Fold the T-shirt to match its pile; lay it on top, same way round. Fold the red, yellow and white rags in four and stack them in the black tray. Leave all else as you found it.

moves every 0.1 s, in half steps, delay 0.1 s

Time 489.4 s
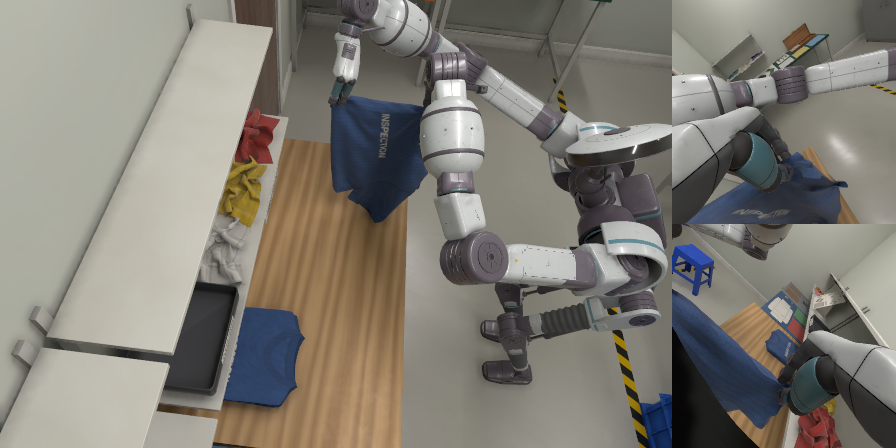C553 R523730536482598502489500401000t521550652i530568655m506566652e621735584 L589730528497600501487500401003t523451652i530428654m506428654e598728405

R510448510 L510448510
R509462506502500502500 L508462508
R505474503 L505474505
R503488503 L503486503
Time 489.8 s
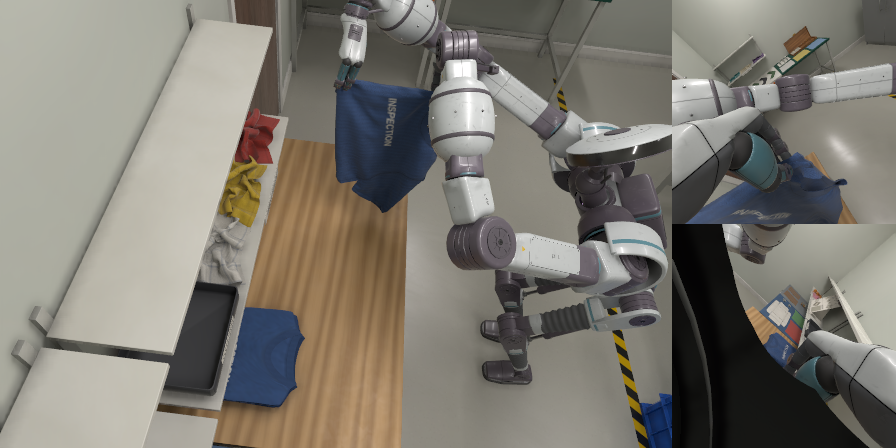C553 R525720538481598502489500401000t521550652i530568655m506566652e622729582 L591720530497600501486500401003t523451652i530428654m506428654e600722409

hold
hold
hold
hold
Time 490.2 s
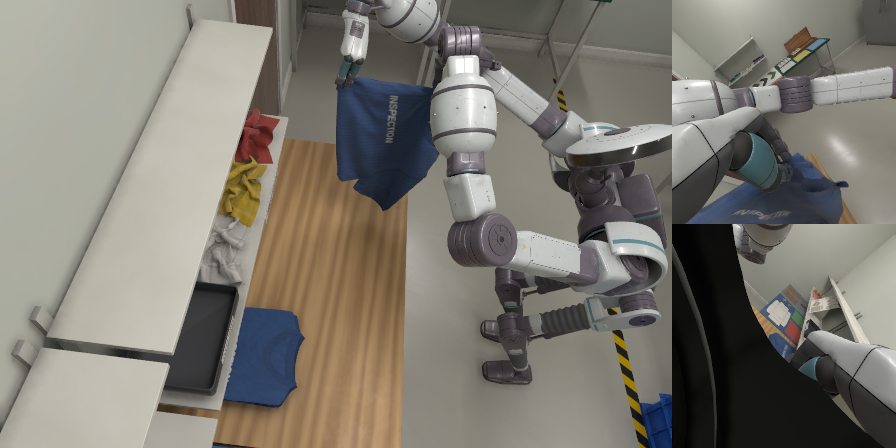C553 R525719539481598502489500401000t521550652i530568655m506566652e622729582 L591719530497600501487500401003t523451652i530428654m506428654e600721409

R500498500
hold
hold
hold
